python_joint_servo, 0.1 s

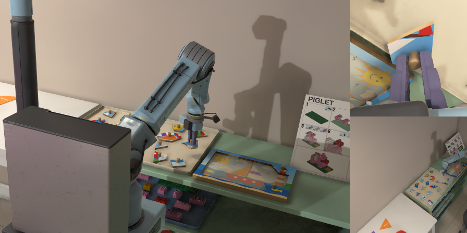R joints 19 53 25 89 -42 53 -142, 638 -31 72, 0 0 -100, 55 83 0, 13. Torso joints 499. Base. Camera -909 -512 859, 86 32 -39, 37 -93 7
arm.servo_j([0.324, 0.920, 0.443, 1.545, -0.740, 0.921, -2.478])
arm.gripper.move(0.013)
torso.move(0.499)
base.move(0.000, 0.000, 0.000)

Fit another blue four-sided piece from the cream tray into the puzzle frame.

arm.servo_j([0.369, 0.922, 0.427, 1.509, -0.717, 0.954, -2.468])
arm.gripper.move(0.009)
